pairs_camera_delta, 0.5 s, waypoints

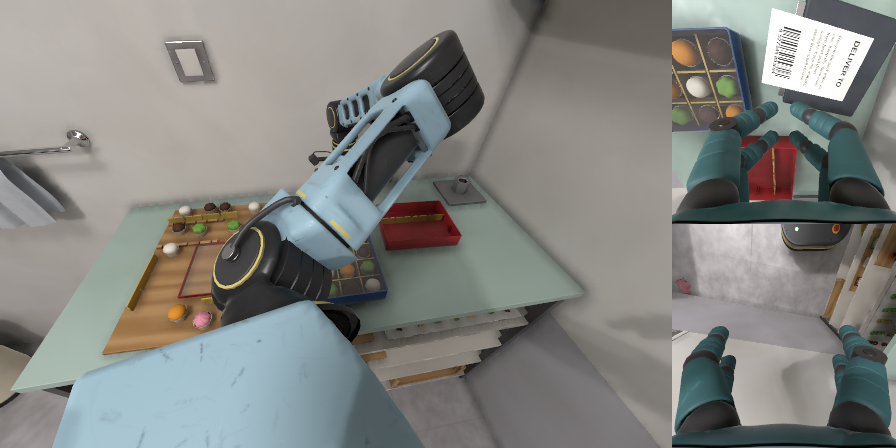R 475 312 131, 0 72 70, -35 -65 67, 112, tips 19 -66 131, 19 66 131, -19 66 131, -19 -66 131. L 21 -93 721, 1 71 70, -11 -69 71, 11, tips 19 14 131, 19 -14 131, -19 -14 131, -19 14 131. Base. Head 70 44. Camera 559, 0 -72 -70

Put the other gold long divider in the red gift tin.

R: position x=+0 y=+0 z=+0 rotation rx=+0.0 ry=+0.1 rz=-0.1 | L: position x=-204 y=+0 z=+2 rotation rx=-0.2 ry=-1.0 rz=-0.3 grip=-1 thumb thumb_x=+0 thumb_y=+0 thumb_z=+0 index index_x=+0 index_y=+0 index_z=+0 middle middle_x=+0 middle_y=+0 middle_z=+0 ring ring_x=+0 ring_y=+0 ring_z=+0 | base forward=+0 left=+0 turn_left=+0.0 | head pan=-0.1 tilt=+0.0
